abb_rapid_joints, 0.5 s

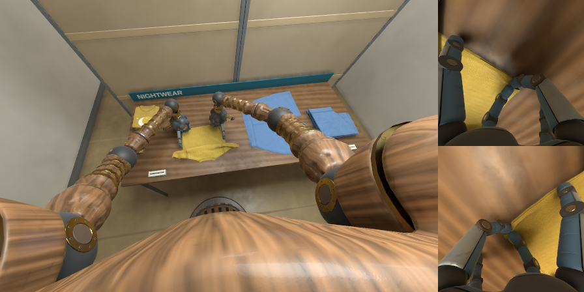R joints 21 54 -89 55 60 -70 -63, 753 -109 15, 0 3 -100, -21 98 3, 0, tips 0 -13 175, 125 0 173, 0 5 170, -124 0 173. L joints 27 43 -73 60 44 -79 -72, 741 160 15, -1 -4 -100, 20 98 -4, 0, tips 0 12 174, 127 0 172, 0 -5 169, -125 0 173. Torso joints 546. Base. Camera 102 -10 969, 44 -7 -89, -16 -99 0
T_ROB_R: MoveAbsJ [21.2,53.6,-89.4,55.3,59.9,-69.6,-63.3], vmax, fine, tool0;
T_ROB_R: g_MoveTo 0.0;
T_ROB_R: Set_thumb [0.0,-12.6,174.6];
T_ROB_R: Set_index [124.6,0.0,172.8];
T_ROB_R: Set_middle [-0.4,5.3,169.9];
T_ROB_R: Set_ring [-124.5,0.0,172.9];
T_ROB_L: MoveAbsJ [27.1,43.4,-72.7,60.4,43.7,-78.7,-71.6], vmax, fine, tool0;
T_ROB_L: g_MoveTo 0.0;
T_ROB_L: Set_thumb [0.0,12.0,173.9];
T_ROB_L: Set_index [126.6,0.1,172.0];
T_ROB_L: Set_middle [-0.3,-5.4,169.1];
T_ROB_L: Set_ring [-124.6,0.1,172.8];
Set_torso [545.7];
Set_base [0.0,0.0,0.0];

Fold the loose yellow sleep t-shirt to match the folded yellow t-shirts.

T_ROB_R: MoveAbsJ [20.5,53.5,-88.8,54.5,60.5,-69.6,-63.8], vmax, fine, tool0;
T_ROB_R: Set_thumb [0.0,2.2,168.0];
T_ROB_R: Set_index [115.5,0.0,176.8];
T_ROB_R: Set_middle [-0.3,-9.4,163.0];
T_ROB_R: Set_ring [-115.1,0.0,176.9];
T_ROB_L: MoveAbsJ [26.6,43.3,-72.5,60.3,43.8,-78.6,-71.5], vmax, fine, tool0;
T_ROB_L: Set_thumb [0.0,-11.0,160.5];
T_ROB_L: Set_index [117.0,0.1,176.5];
T_ROB_L: Set_middle [-0.2,20.5,152.0];
T_ROB_L: Set_ring [-115.0,0.1,176.7];
Set_base [0.1,0.0,0.0];
